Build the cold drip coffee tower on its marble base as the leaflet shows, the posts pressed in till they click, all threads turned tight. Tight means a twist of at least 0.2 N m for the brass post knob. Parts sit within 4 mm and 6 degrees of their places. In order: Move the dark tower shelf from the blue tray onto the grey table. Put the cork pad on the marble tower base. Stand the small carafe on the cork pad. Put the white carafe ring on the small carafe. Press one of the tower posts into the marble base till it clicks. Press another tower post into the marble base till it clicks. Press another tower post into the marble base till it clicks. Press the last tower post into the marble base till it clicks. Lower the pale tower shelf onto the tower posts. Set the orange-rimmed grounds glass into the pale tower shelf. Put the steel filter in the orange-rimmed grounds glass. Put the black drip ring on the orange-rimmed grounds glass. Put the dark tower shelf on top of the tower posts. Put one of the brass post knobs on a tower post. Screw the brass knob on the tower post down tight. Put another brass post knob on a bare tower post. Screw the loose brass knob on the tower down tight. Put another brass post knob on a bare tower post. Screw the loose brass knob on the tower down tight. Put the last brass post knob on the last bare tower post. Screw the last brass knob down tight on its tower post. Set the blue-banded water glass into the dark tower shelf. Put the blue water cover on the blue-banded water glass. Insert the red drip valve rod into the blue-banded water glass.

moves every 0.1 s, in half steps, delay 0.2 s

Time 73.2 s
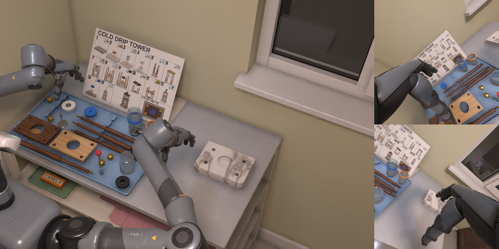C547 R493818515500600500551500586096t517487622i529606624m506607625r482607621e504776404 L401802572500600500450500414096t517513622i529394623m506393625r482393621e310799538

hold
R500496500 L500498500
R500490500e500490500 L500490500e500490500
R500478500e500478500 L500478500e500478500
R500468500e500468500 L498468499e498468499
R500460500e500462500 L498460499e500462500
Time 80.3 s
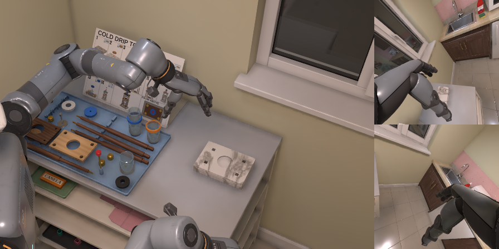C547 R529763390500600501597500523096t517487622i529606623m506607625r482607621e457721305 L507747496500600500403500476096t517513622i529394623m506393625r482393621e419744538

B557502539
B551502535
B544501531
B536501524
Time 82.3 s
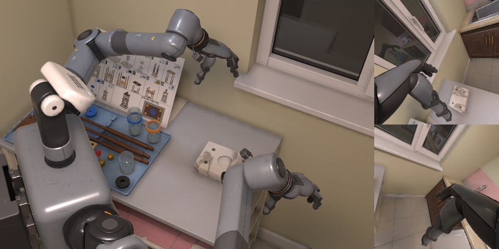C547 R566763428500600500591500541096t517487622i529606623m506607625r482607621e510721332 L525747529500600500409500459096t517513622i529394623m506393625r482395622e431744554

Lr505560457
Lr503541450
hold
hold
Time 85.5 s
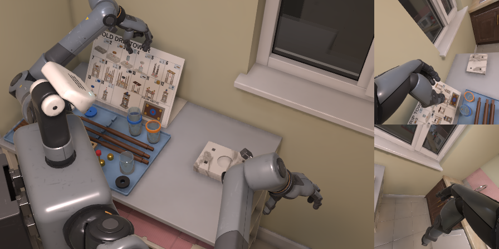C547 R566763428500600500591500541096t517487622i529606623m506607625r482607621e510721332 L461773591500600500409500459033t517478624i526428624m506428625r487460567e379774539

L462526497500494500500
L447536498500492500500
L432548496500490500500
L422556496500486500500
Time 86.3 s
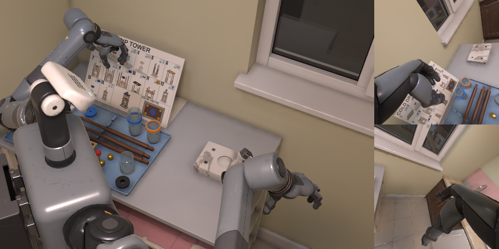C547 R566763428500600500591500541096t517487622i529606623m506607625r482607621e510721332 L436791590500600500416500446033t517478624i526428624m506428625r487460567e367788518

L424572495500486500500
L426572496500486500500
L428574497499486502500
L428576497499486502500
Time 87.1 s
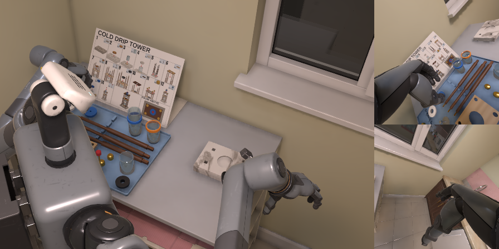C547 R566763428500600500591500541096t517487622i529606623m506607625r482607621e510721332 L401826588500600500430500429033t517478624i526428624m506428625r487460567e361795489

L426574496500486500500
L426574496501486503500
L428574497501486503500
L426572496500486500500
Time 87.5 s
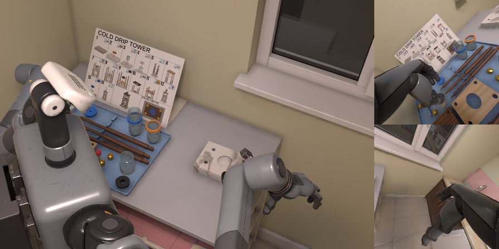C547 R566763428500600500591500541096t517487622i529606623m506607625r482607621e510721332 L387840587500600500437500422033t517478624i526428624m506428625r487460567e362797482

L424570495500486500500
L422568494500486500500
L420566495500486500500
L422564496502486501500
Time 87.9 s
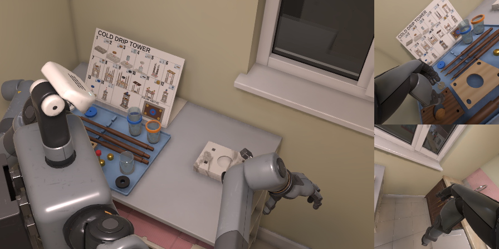C547 R566763428500600500591500541096t517487622i529606623m506607625r482607621e510721332 L370856586500600499446500416033t517478624i526428624m506428625r487460567e362798479

L432556496502488501500
L443546496499490502500
L460532499499494502500
L477520499500496500500
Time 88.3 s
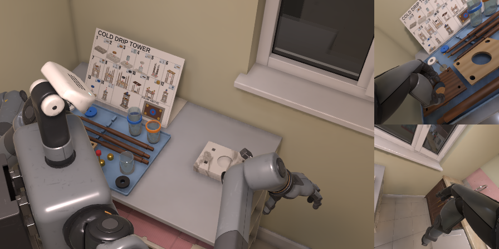C547 R566763428500600500591500541096t517487622i529606623m506607625r482607621e510721332 L355868585500600500453500411033t517478624i526428624m506428625r487460567e363798482

L489508500
L496502498
hold
hold
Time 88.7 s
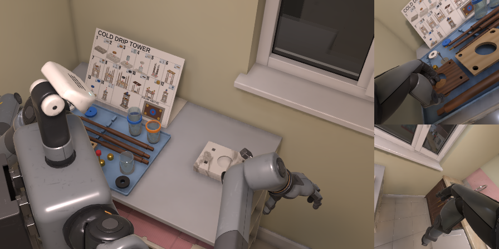C547 R566763428500600500591500541096t517487622i529606623m506607625r482607621e510721332 L351871585500600500455500411033t517478624i526428624m506428625r487460567e363798483

hold
L500504500501500503500
L501510498
L501512498
L501512498500502500500
L500510500
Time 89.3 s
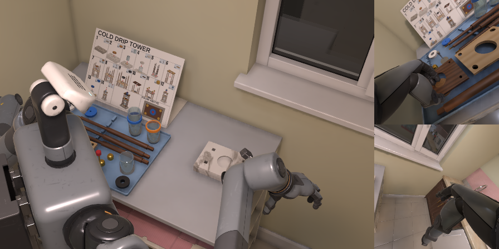C547 R566763428500600500591500541096t517487622i529606623m506607625r482607621e510721332 L351873585499600500455500411033t517478624i526428624m506428625r487460567e363799483

L500510500
L500510500
L500512500
L500512500
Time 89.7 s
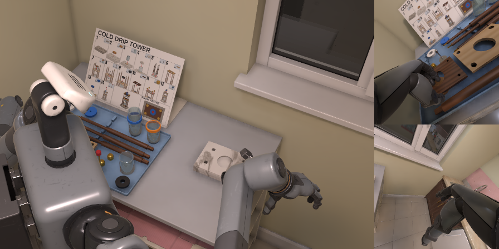C547 R566763428500600500591500541096t517487622i529606623m506607625r482607621e510721332 L352875585499600500454500411033t517478624i526428624m506428625r487460567e364799484

L500512500
L500510500
L500508500
hold
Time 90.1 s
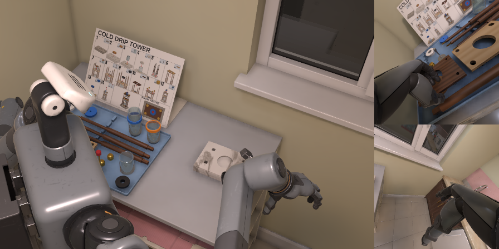C547 R566763428500600500591500541096t517487622i529606623m506607625r482607621e510721332 L352877585499600500454500411033t517478624i526428624m506428625r487460567e365799485

hold
hold
Lt500495500i500504500m500505500
Lt500489500i499510500m500511500
Lt500488500i499511500m500512500
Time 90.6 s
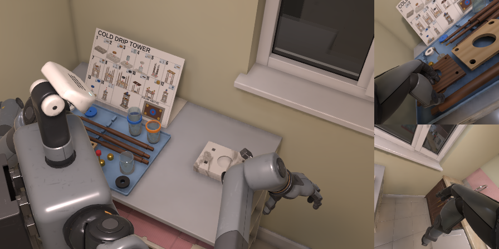C547 R566763428500600500591500541096t517487622i529606623m506607625r482607621e510721332 L352878585499600500454500411029t517476624i526430624m506430625r487460567e365799485

Lt500497500i500503500m500502500
Lt501491497i500500499m500502498r500500498
Lt502484494i500503498m500505496r500500497
L500498500t502483494i500505498m500507496
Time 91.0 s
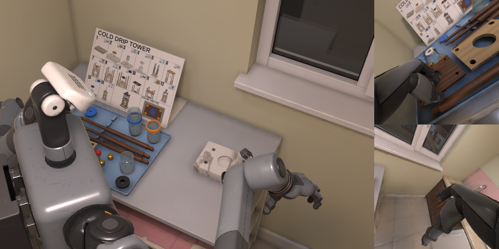C547 R566763428500600500591500541096t517487622i529606623m506607625r482607621e510721332 L352878585499600500454500411022t517473624i525434625m506433625r487460567e365799485

L500492500t501483495i499510498m500511497r500500497
L500480500m500511497r500500497
L500460500
L498438499m500510496r500500497
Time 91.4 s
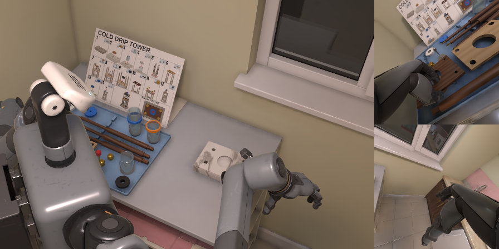C547 R566763428500600500591500541096t517487622i529606623m506607625r482607621e510721332 L352876585499600500454500411020t517470623i525434625m506433625r487460563e364799484

L498418499502500501500t502481494i499509497m500510496
L501404498t502479493i499510496m500511495r500500497
L501398498499500502500t503476492i499511496m500513495r500499497
L503398497t503475491i499512496m500513494
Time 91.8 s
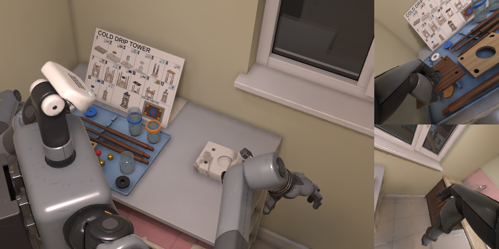C547 R566763428500600500591500541096t517487622i529606623m506607625r482607621e510721332 L352859585498600501454500411020t517471623i525435624m506434625r487460560e360795479

L513408495500500500500
L527426487r500499499
L547448476500500500500e506502470
L563470467
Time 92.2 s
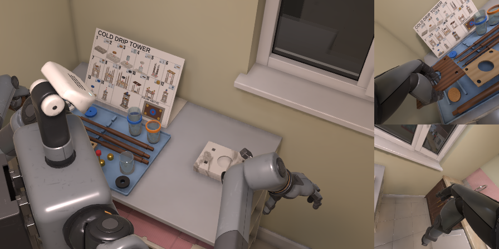C547 R566763428500600500591500541096t517487622i529606623m506607625r482607621e510721332 L355840583497600501454499411019t517471623i525435624m506434624r487458557e355790474

L581488460502500501500
L592500453501500503500
L595504452
L594504454
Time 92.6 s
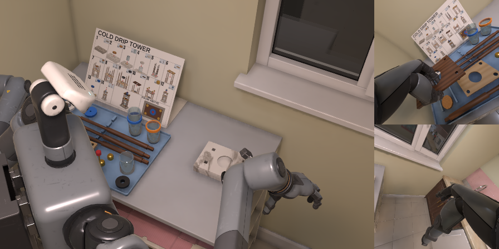C547 R566763428500600500591500541096t517487622i529606623m506607625r482607621e510721332 L374836573496600502455500411019t517471623i525435624m506434624r487458557e361794464

L594504454500500500500e519502458
L594504454501500503500e495480464
L592504453e483472472
L594504454e483476482
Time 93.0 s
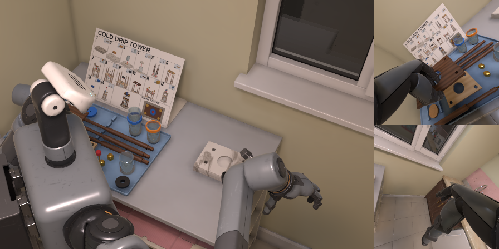C547 R566763428500600500591500541096t517487622i529606623m506607625r482607621e510721332 L392837564494600502455499411019t517471623i525435624m506434624r487458557e365794455

L594504454500500500500e487482490
L595504452e496492494
L595506452502500501500e494498504
L594504454e487500521
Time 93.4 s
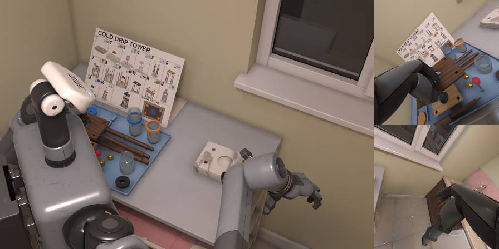C547 R566763428500600500591500541096t517487622i529606623m506607625r482607621e510721332 L416838552493600503455499411019t517471623i525435624m506434624r487458557e363791452

L594504454e485504537
L594504454500500500500e488510551
L592506453499500502500e492516566
L595506452e510528567
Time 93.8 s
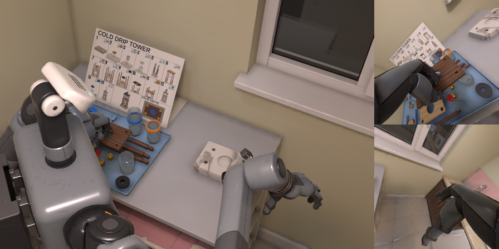C547 R566763428500600500591500541096t517487622i529606623m506607625r482607621e510721332 L437839542492600503455500411019t517471623i525435624m506434624r487458557e360792460

L594504454500502500500e534544549
L595504452e549550544
L596504451500500500500e558550549
L587510456501500503500e564546535
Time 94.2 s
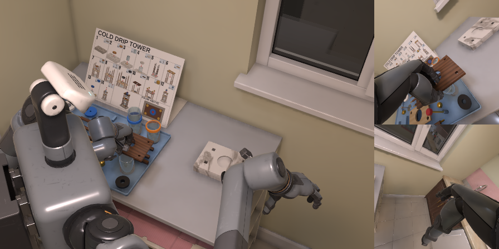C547 R566763428500600500591500541096t517487622i529606623m506607625r482607621e510721332 L458841531491600504454500411019t517471623i525435624m506434624r487458557e366801472

L578524463e563538521
L560542470e543524522
L538562481e522512520
L522582489e507504520
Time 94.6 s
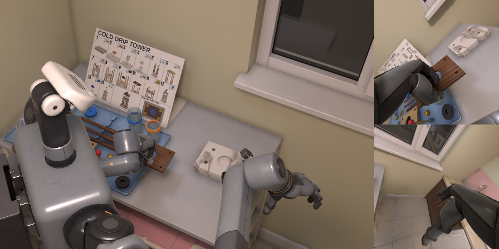C547 R566763428500600500591500541096t517487622i529606623m506607625r482607621e510721332 L472846524490599505455500411019t517471623i525435624m506434624r487458557e379809478

L508594497500500500500e502500516
L500594500e503500508
L498584499e506502502
L500566500
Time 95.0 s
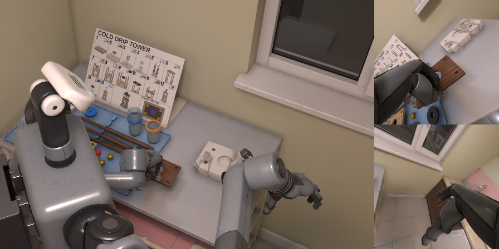C547 R566763428500600500591500541096t517487622i529606623m506607625r482607621e510721332 L474865523489599505455499411019t517471623i525435624m506434624r487458557e380809481

L500544500
L498524499
hold
hold
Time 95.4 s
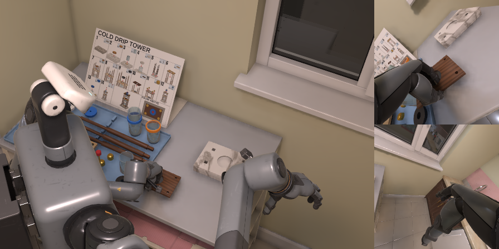C547 R566763428500600500591500541096t517487622i529606623m506607625r482607621e510721332 L474876523489599505455499411019t517471623i525435624m506434624r487458557e382810482

hold
L502502501502502501500
L502506501503506499500
L502508501501508498500
L500510500501508498500
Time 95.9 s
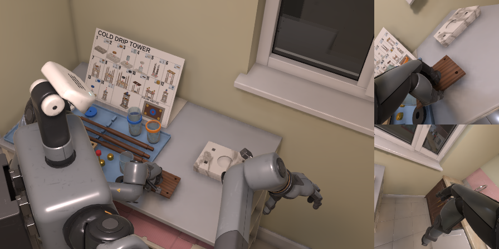C547 R566763428500600500591500541096t517487622i529606623m506607625r482607621e510721332 L474877523489599506453500411019t517471623i525435624m506434624r487458557e381810482

L503510499501508498500
L501512498501504498500
L500510500
L500510500
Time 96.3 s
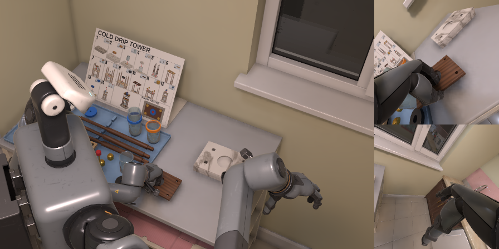C547 R566763428500600500591500541096t517487622i529606623m506607625r482607621e510721332 L475880523491599507448501414019t517471623i525435624m506434624r487458557e381810483

L500510500
L500508500
L500508500
L500508500
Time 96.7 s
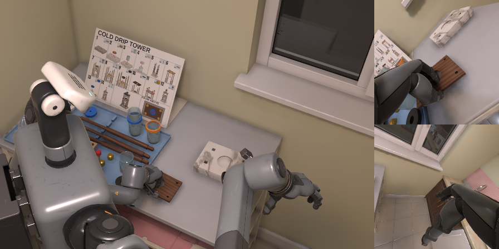C547 R566763428500600500591500541096t517487622i529606623m506607625r482607621e510721332 L475882523491599507449501414019t517471623i525435624m506434624r487458557e381810483

L500500500
hold
hold
hold
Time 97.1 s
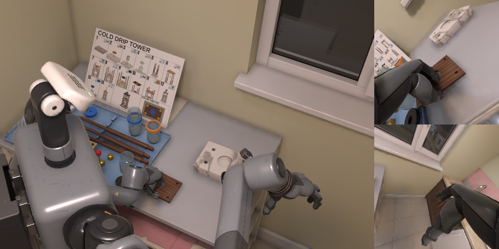C547 R566763428500600500591500541096t517487622i529606623m506607625r482607621e510721332 L475882523492599507448501414019t517471623i525435624m506434624r487458557e381810483

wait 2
Lt503478493i499510497m500512496r500499500
Lt501490497i500505499m500505498
Lt500501500i500499500m500499500r500501500
Lr500501500
Lt500501500i500498500m500499500
Lt500502500i500498500m500498500
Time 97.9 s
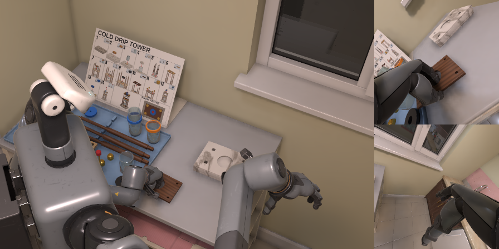C547 R566763428500600500591500541096t517487622i529606623m506607625r482607621e510721332 L475882523491599507449501414022t517472623i525434624m506433625r487458557e381810483

Lt500503500i500496500m500496500
Lt500510500i501492500m500491500r500501504
Lt500508500m500494500r500501505
Li500496500m500497500r500500507
Lr500500506
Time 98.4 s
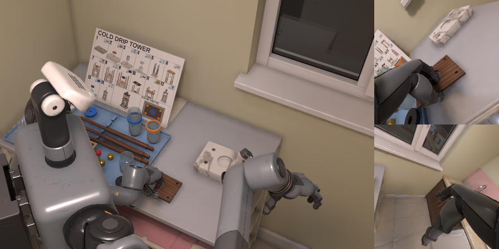C547 R566763428500600500591500541096t517487622i529606623m506607625r482607621e510721332 L475882523491599507449501414035t517478623i526427624m506426625r487459559e381810483

L500488500r500501505
L500474500
L499468502
L500468500
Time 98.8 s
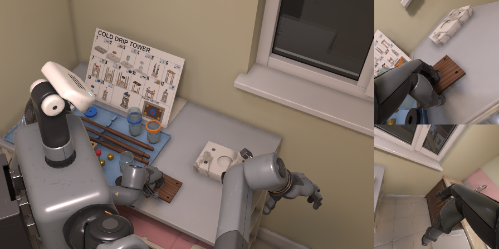C547 R566763428500600500591500541096t517487622i529606623m506607625r482607621e510721332 L475881523491599507449501414040t517482623i526425624m506425625r487460566e381810483

L500476500
L500490500
hold
hold
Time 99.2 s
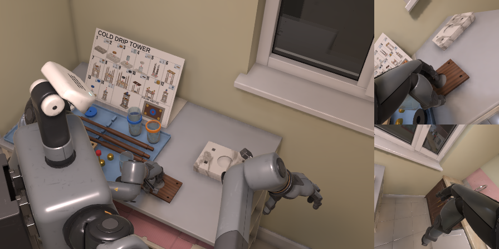C547 R566763428500600500591500541096t517487622i529606623m506607625r482607621e510721332 L475875523492599507449501414040t517482623i526425624m506425625r487460566e380809482

L500490500t500504500i500496500m500496500
L500478500t500509500i501490500m500490500
L497462501t500511500i501489500m500489500
L496448505
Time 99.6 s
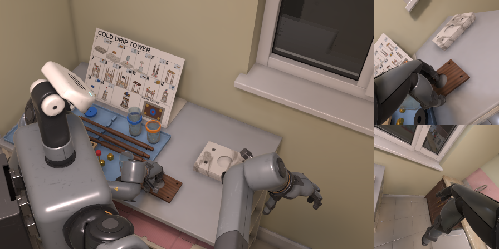C547 R566763428500600500591500541096t517487622i529606623m506607625r482607621e510721332 L475873523492599507449501414044t517484623i526423624m506423625r487460566e379809482

L493440517
L488440530500502500500e485492520
L480452548
L473464567500502500500
